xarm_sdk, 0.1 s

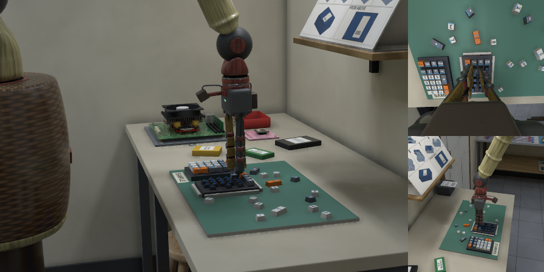R 586 -76 72, 1 -1 -100, -4 -100 1, 15. Base. Camera 131 -1501 483, 25 94 -23, 96 -26 -3
arm.set_servo_cartesian([586.3, -76.4, 72.1, 179.5, -0.5, -2.3])
arm.set_gripper_position(97)
base.move(0.0, 0.0, 0.0)

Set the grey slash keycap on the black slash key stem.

arm.set_servo_cartesian([581.9, -71.1, 68.3, 179.9, 0.0, -3.0])
arm.set_gripper_position(84)
base.move(0.0, 0.1, 0.0)
